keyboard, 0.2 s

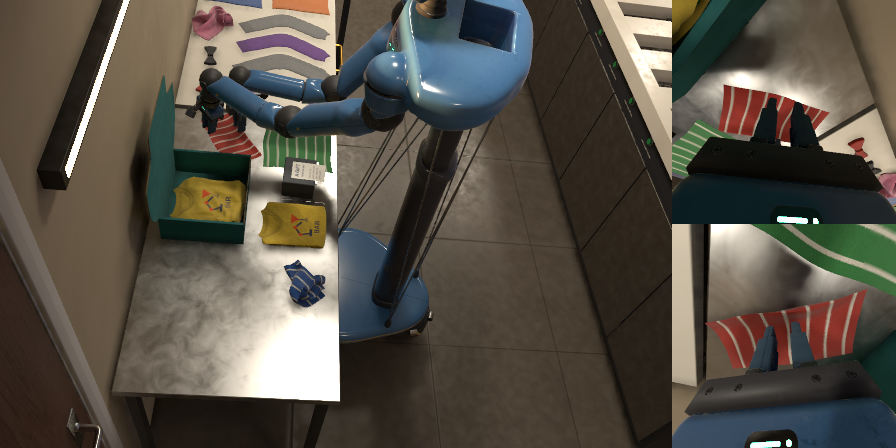R -140 1598 1654, 0 100 1, 53 0 -85, 22. L -237 1540 1574, -7 99 8, -65 -10 75, 22. Base. Camera 1653, 10 79 61, 99 -13 0

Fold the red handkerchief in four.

R> f7 s1 e1 z28
